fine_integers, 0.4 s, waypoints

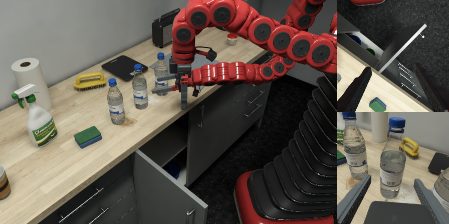R 742 -52 1039, 91 -25 -34, -26 -97 0, 80. L 660 269 1214, 0 0 -100, 0 100 0, 80. Camera 733 1032 1797, -3 -76 -64, -100 4 -1
74199,-5152,103885,24343,-3195,17015,8000,66001,26890,121443,21,-31398,26,8000

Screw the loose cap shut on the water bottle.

83632,-7448,100992,24365,-3238,17131,8000,66040,26859,121439,23,-31403,9,8000
